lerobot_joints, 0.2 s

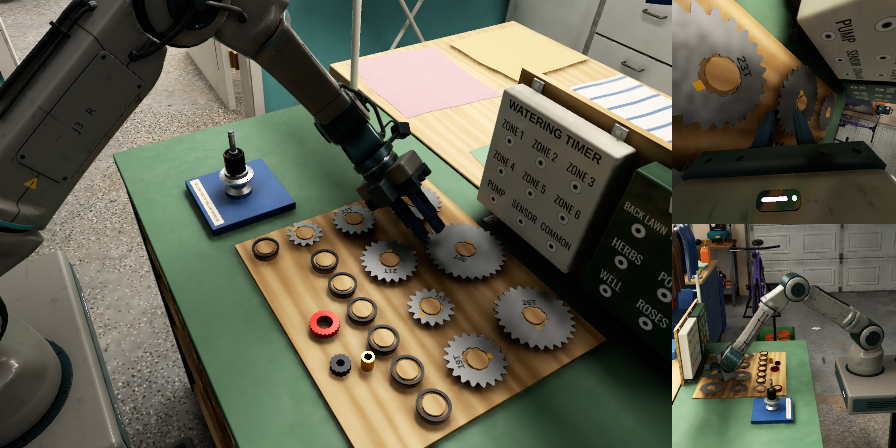R joints -12 48 2 93 -70 51 -142, 679 -13 895, 35 -65 -67, 32 -59 74, 26. Torso joints 516. Base. Camera 230 -464 1461, 39 63 -67, 86 -51 1
{"j1.pos": -12.1, "j2.pos": 47.8, "j3.pos": 2.3, "j4.pos": 93.2, "j5.pos": -70.2, "j6.pos": 51.3, "j7.pos": -142.0, "grip.pos": 24, "t1.pos": 516.4, "forward.pos": 0.0, "left.pos": 0.0, "turn_left.pos": 0.0}

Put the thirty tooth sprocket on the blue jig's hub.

{"j1.pos": -11.8, "j2.pos": 48.1, "j3.pos": 2.0, "j4.pos": 92.8, "j5.pos": -70.5, "j6.pos": 51.0, "j7.pos": -142.2, "grip.pos": 24, "t1.pos": 516.3, "forward.pos": 0.0, "left.pos": 0.0, "turn_left.pos": 0.0}
